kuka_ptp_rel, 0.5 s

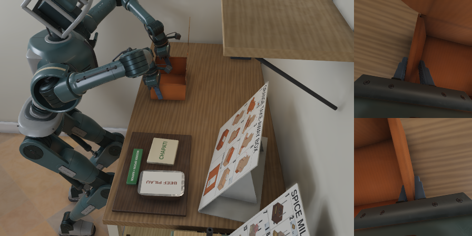R joints 114 6 -115 105 -89 67 -77, 419 20 23, 29 -3 -96, -10 -100 0, 9. L joints 119 56 -123 116 -96 65 -126, 472 247 41, 32 -1 -95, -10 -99 -2, 29. Torso joints 253. Base. Camera 423 -1293 968, 4 77 -63, 100 -5 1

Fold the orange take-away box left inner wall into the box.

R: PTP_REL {A1 -0.36, A2 -0.28, A3 -0.18, A4 -0.55, A5 -0.02, A6 -0.08, A7 -0.27}
R: GRIP(5.0)
L: PTP_REL {A1 -4.96, A2 -1.09, A3 0.72, A4 1.23, A5 -10.05, A6 3.33, A7 4.36}
L: GRIP(23.3)
SET_torso({t1 1.3})
